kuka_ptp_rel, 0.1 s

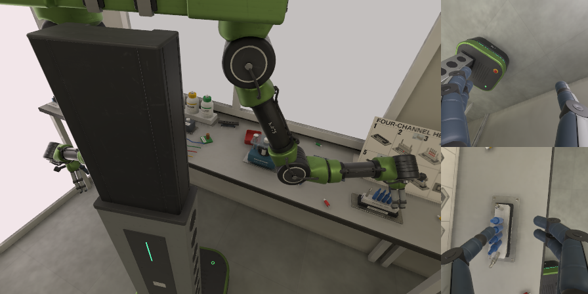R joints 83 22 77 38 -72 91, 213 -826 972, -1 -39 -92, -100 9 -3, 60, tips 0 -39 144, 12 38 146, -12 38 147. L joints 80 -1 77 33 -66 122, 194 551 762, -4 -24 -97, 87 47 -15, 126, tips 0 75 145, 12 -74 147, -12 -74 147. Torso joints 745. Base. Camera -487 -251 1663, 77 13 -63, 19 -98 4

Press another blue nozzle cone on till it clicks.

R: PTP_REL {A1 -0.08, A2 0.25, A3 1.89, A4 -0.44, A5 -1.67, A6 1.41}
R: GRIP(60.6)
